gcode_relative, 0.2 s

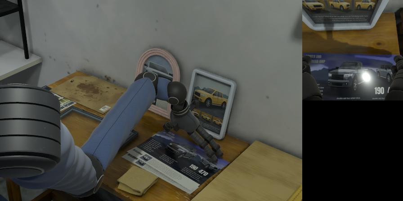R 845 -690 -14, 19 -29 -94, -78 -62 3, 152, tips 0 -119 157, 15 118 160, -15 118 160. Camera -600 -374 1064, 85 -10 -52, -11 -99 1

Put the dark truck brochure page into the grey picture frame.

G91 G1 X-0.1 Y-0.3 Z-2.0
